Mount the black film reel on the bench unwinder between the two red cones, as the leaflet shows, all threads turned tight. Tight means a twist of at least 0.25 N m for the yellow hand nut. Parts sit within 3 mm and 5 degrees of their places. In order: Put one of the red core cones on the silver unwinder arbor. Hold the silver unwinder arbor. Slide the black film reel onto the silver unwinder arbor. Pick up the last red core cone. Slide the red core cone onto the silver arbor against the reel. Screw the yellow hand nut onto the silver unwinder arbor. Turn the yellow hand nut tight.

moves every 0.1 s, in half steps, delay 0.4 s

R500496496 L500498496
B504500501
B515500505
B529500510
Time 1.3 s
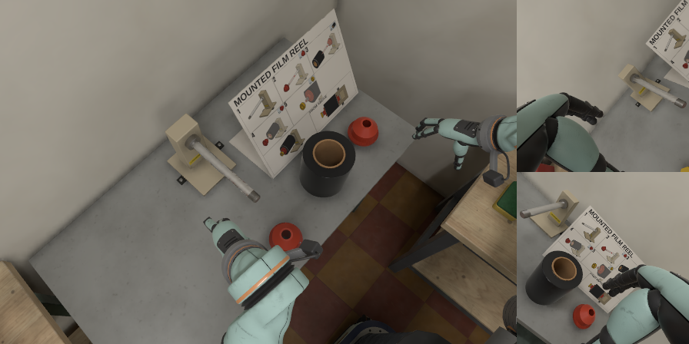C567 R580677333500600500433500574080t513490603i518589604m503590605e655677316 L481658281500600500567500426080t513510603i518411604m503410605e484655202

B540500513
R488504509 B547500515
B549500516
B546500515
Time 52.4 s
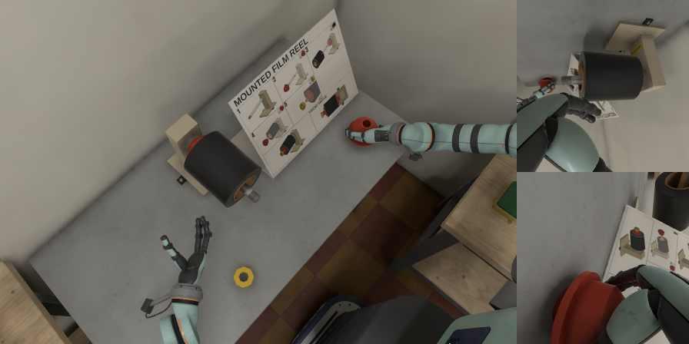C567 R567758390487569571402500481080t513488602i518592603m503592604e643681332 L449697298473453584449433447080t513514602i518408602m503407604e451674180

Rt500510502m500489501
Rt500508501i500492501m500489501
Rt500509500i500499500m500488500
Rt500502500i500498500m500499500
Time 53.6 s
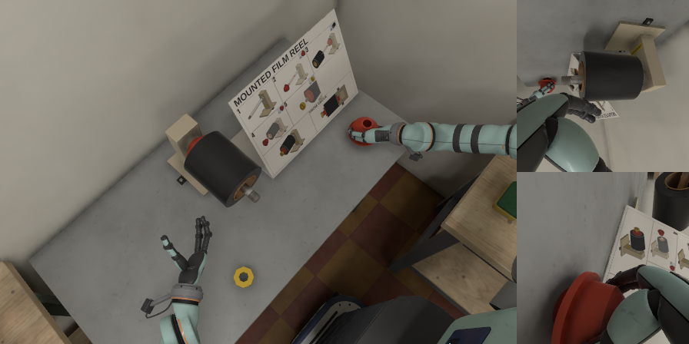C567 R567758390487569571402500481068t513499605i518580605m503579605e643681332 L449697298473453584449433447080t513514602i518408602m503407604e451674180

R489478484496494502500 Lt500497502i500502502m500504502
R476458467492486504500 Lt500491503i500507503m500509501
R466440452488478509500 Lt500488503i500511503m500512501
R459426442484474511500 Lt500489502i500511502m500512500
R457420438483472511500 Lm500506500
R453420436483470511500 Lt500495500i500504500m500504500
R451422436483470511500 Lt500493500i500503500
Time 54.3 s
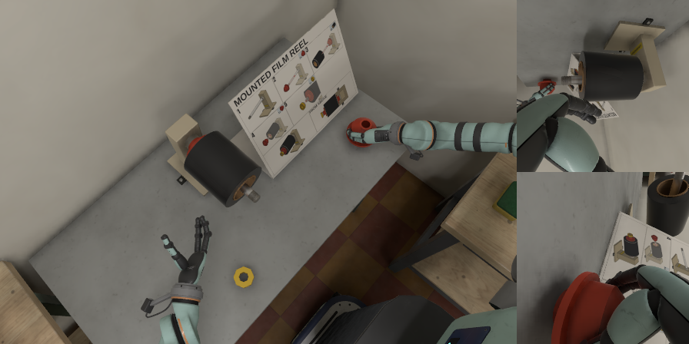C567 R564753386480572567403497474068t513499605i518580605m503579605e646677332 L449697298473453584449433447080t513509603i518412604m503413605e451674180

R451422438483472511500 Lt500499500i500501500m500501500
R453422438483472511500 Lt500495500i500504500m500503500
R453420438483470511500 Lt500502500i501500500m500500501
R453420438483470511500 Lm500499500
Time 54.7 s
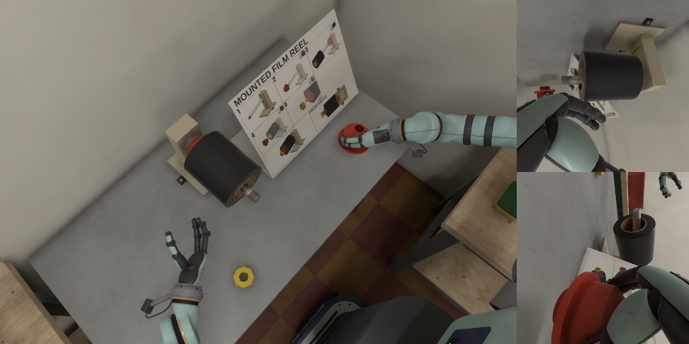C567 R553737372462577550412485456068t513499605i518580605m503579605e648672332 L449697298473453584449433447065t513500605i517421606m503422605e451674180

R453422438483470511500 Li500498500m500499500
R453422436483470511500
R451422436483470511500
R451422438481472511500
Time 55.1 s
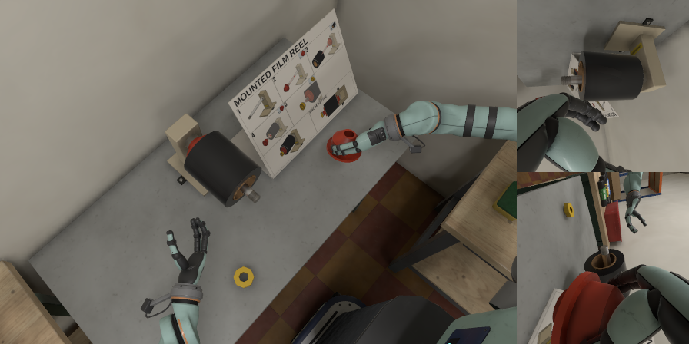C567 R541718356446579527426470439068t513499605i518580605m503579605e645669333 L449697298473453584449433447062t513497605i518423606m503423606e451674180

R453422438481472511500 L506496498
R453424438483470511500 L526492497504502502500
R453426438483470511500 L552486498506504502500
R453424438483472511500 L578478498510506504500
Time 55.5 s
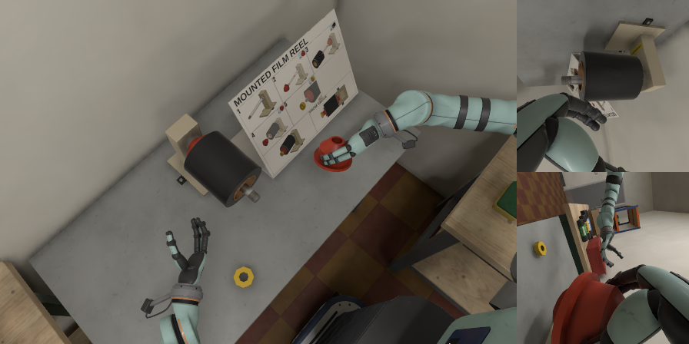C567 R531704344437577507441458430068t513499605i518580605m503579605e638669337 L449697298473453584449433447064t513499605i518422606m503423605e451674180

R453424438483472511500 L596474499514508505500e510538506
R453426438483472511500 L604472501514508505500e505522516
R453428442483474511500 L608472501514508505500e503512526
R462440452486478509500 L606472501514510505500e504510532
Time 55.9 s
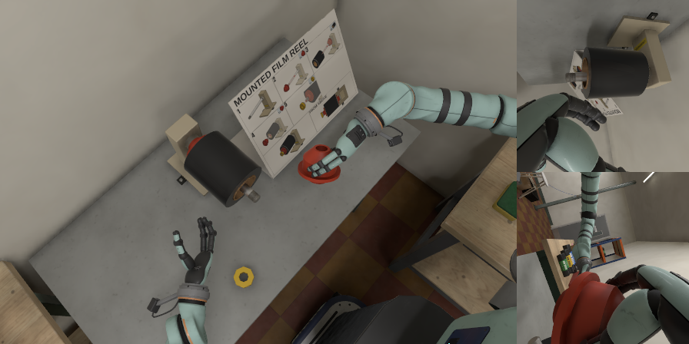C567 R519686328432571479464443426068t513499605i518580605m503579605e626672341 L459695298476450583448434445064t513499605i518422606m503423605e453680178

R472454463490484506500 L606472501514510505500e506514538
R487474479494492504500 L606474501514510505500e508518544
R500490492m502488499 L602474501514508505500e510518548
L586476500512508503500
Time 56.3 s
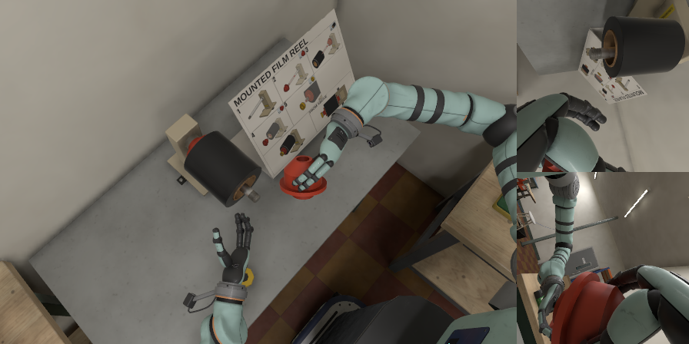C567 R510673317434563459481433428068t513499605i518580605m503579605e610673343 L479690299482441579447438442064t513499605i518422606m503423605e454683183

L564482499508506504500
L534490498
R500496496
L500496496
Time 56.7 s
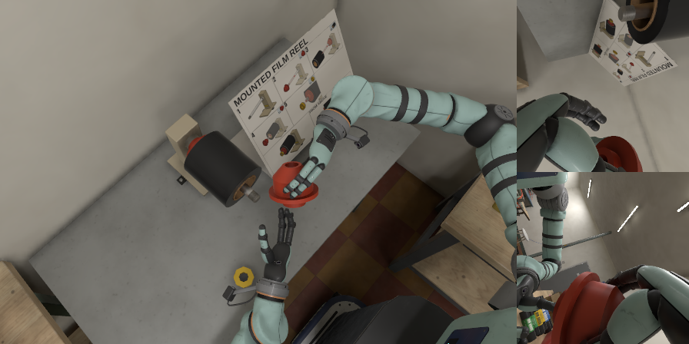C567 R507668313435560453487430430068t513499605i518580605m504579605e606673343 L502684299489433573446442439064t513499605i518422606m503423605e456687193

hold
hold
hold
L502498498
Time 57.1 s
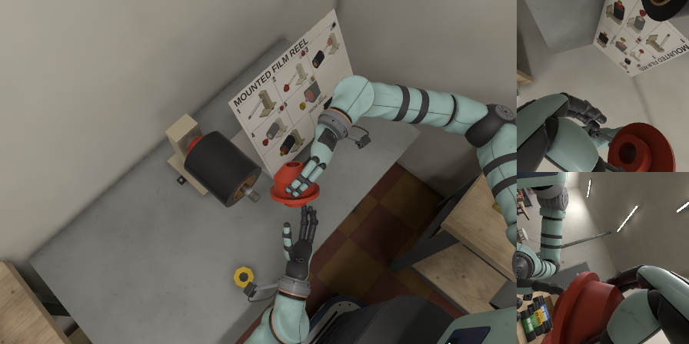C567 R507669313435560453487430430068t513499605i519580605m504579605e606673343 L508683299491431572445443439064t513499605i518422606m503423605e457688196

L504498498
hold
hold
hold
L498490504502502502500
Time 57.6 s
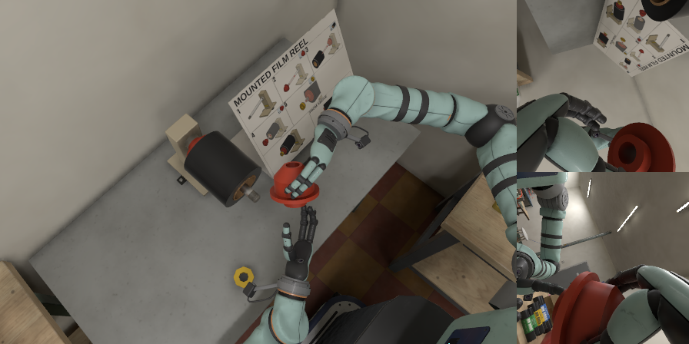C567 R507669313435560453486430430068t513499605i519580605m504579605e606673343 L508683299491431572445443439064t513499605i518422606m503423605e457688196

L496482510504502502500t500493500i500504500m500503500
L497478516502502502500t500499500i500501500m500502500
L497474520502502502500t500494500i500504500m500503500
L497474518t500502500i500500499m500501500
L501478514m500499500
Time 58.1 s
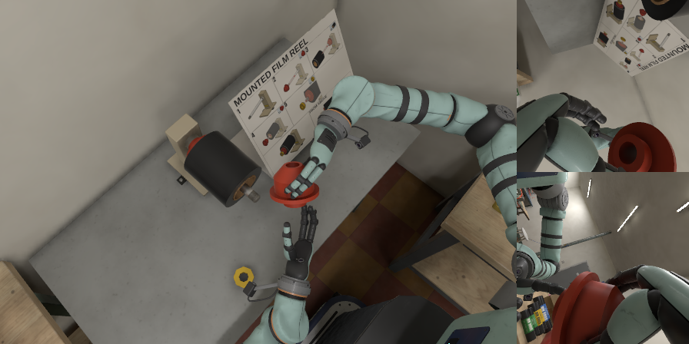C567 R507669313435560453486430430068t513499605i519580605m504579605e606673343 L508682300492430571445443438063t513499605i518422606m503423605e457688197

L501480512i500499500m500499500
L498486508
L500490502
Rt502533497i498477499m500488499
